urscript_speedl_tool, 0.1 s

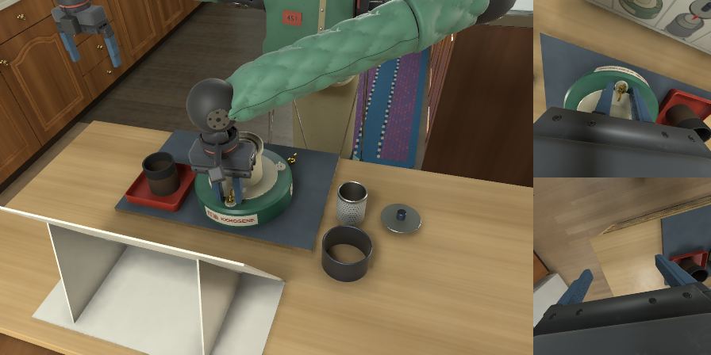R -439 439 917, 0 100 0, 94 0 -34, 110. L -109 574 569, 0 100 0, -98 0 21, 29. Camera 663, -4 68 73, 100 6 0

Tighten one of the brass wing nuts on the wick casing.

speedl(in_tool([-0.003, 0.000, 0.002, 0.00, 0.00, 0.00]), a=5) # right
rq_move(0) # right
speedl(in_tool([-0.061, -0.022, -0.042, 0.00, 0.00, 0.00]), a=5) # left
rq_move(189) # left
